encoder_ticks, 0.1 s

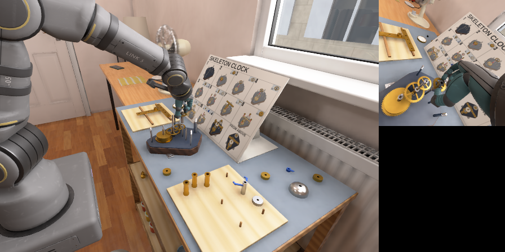R joints 25 13 32 111 32 31 -47, 495 113 118, -8 14 -99, 87 50 0, 15, tips 14 19 91, 14 57 92, 5 37 57. Torso joints 449. Base. Camera 220 -437 428, 42 76 -50, 88 -48 1
2336,2198,2408,3312,2407,2397,1515,15,14,19,91,14,57,92,5,37,57,449,0,0,2048

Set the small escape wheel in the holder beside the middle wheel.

2338,2205,2410,3314,2411,2390,1507,13,14,20,90,14,55,91,5,37,57,449,0,0,2048
